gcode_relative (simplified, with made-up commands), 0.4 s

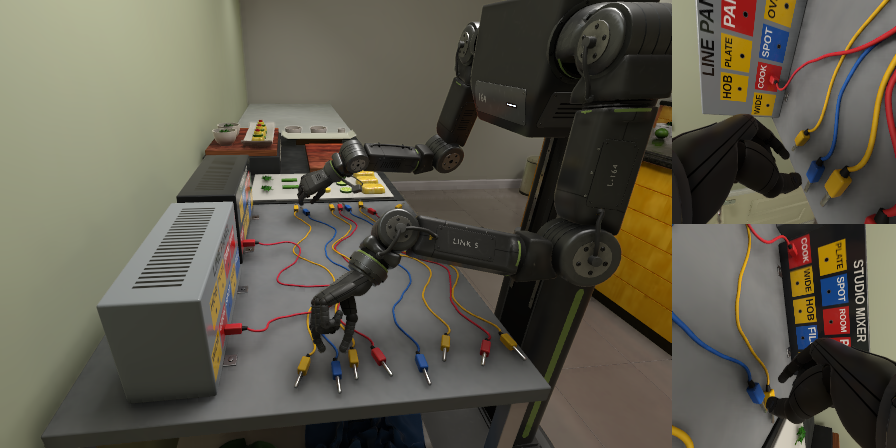R 503 -272 46, 24 -52 -82, 92 39 2, 11, tips 13 22 104, 13 56 105, 6 36 62, -8 34 55, -18 32 50. L 490 312 48, 6 57 -82, -100 5 -4, 11, tips 13 -23 105, 12 -56 105, 5 -36 62, -8 -34 55, -18 -33 50. Base. Camera 542 731 460, -11 -89 -44, -99 11 2

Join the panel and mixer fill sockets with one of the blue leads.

T1 G91 G1 X-1.5 Y-1.4 Z-1.4 A-0.2 B0.5 C-0.9 S11.0
T2 G91 G1 X-2.2 Y1.1 Z-0.8 A0.2 B0.6 C1.3 S10.6
